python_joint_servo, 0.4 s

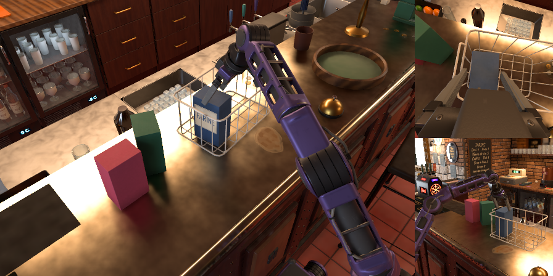R joints -16 35 -55 51 44 82 -34, 660 -74 189, 46 7 -89, 17 -99 0, 80. Torso joints 107. Camera 84 501 797, 52 -49 -70, -69 -72 -1
arm.servo_j([-0.275, 0.608, -0.954, 0.883, 0.771, 1.434, -0.589])
arm.gripper.move(0.080)
torso.move(0.107)

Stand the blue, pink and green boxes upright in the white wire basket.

arm.servo_j([-0.452, 0.583, -1.068, 0.874, 0.720, 1.397, -0.357])
